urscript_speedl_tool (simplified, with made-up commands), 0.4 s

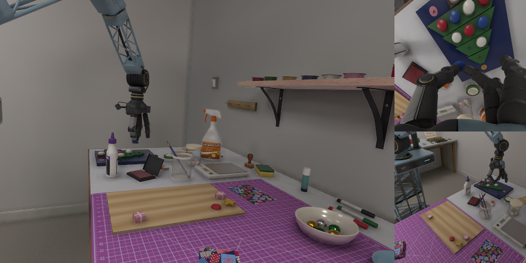R -279 223 1163, 0 100 -1, 11 1 99, 6, tips 0 -14 176, 30 95 176, 0 15 178, -30 95 176. Camera 344, 1 15 99, 100 -7 0

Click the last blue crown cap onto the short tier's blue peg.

speedl(in_tool([0.064, 0.060, 0.099, 0.01, 0.00, -0.03]), a=5)
rq_move(255)
set_thumb([0.000, 0.000, 0.000])
set_index([0.000, 0.000, 0.000])
set_middle([0.000, 0.000, 0.000])
set_ring([0.000, 0.000, 0.000])
